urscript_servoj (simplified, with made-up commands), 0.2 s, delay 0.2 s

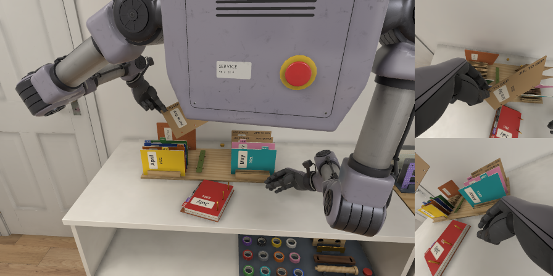R joints -12 -5 93 59 -59 -6, 352 -32 82, -19 86 -47, 98 14 -15, 4, tips 15 37 125, 21 57 125, 5 57 125, -12 57 122, -30 58 110. L joints -7 60 115 69 -68 68, 439 388 302, -10 -70 -71, -76 -40 51, 0, tips 15 -42 123, 21 -53 125, 5 -52 124, -12 -42 56, -28 -39 52. Torso joints 713. Base. Camera -479 -27 690, 86 23 -46, 25 -97 -2
right: servoj([-0.2151, -0.0833, 1.6160, 1.0256, -1.0384, -0.1019])
right: rq_move(243)
right: set_thumb([0.015, 0.037, 0.125])
right: set_index([0.021, 0.057, 0.125])
right: set_middle([0.005, 0.057, 0.125])
right: set_ring([-0.012, 0.057, 0.122])
right: set_little([-0.030, 0.058, 0.110])
left: servoj([-0.1234, 1.0516, 2.0050, 1.2119, -1.1805, 1.1803])
left: rq_move(255)
left: set_thumb([0.015, -0.042, 0.123])
left: set_index([0.021, -0.053, 0.125])
left: set_middle([0.005, -0.052, 0.124])
left: set_ring([-0.012, -0.042, 0.056])
left: set_little([-0.028, -0.039, 0.052])
set_torso([0.713])
set_base([0.000, 0.000, 0.0000])

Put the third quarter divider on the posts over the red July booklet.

right: servoj([-0.2160, -0.0831, 1.6172, 1.0253, -1.0374, -0.1018])
right: set_middle([0.005, 0.056, 0.125])
right: set_little([-0.031, 0.058, 0.110])
left: servoj([-0.4527, 1.2458, 2.1094, 1.4048, -0.8582, 1.3952])
left: rq_move(254)
left: set_thumb([0.020, -0.073, 0.106])
left: set_index([0.020, -0.036, 0.117])
left: set_middle([0.005, -0.037, 0.115])
left: set_ring([-0.011, -0.042, 0.057])
left: set_little([-0.027, -0.039, 0.052])
set_base([0.000, 0.000, -0.0001])
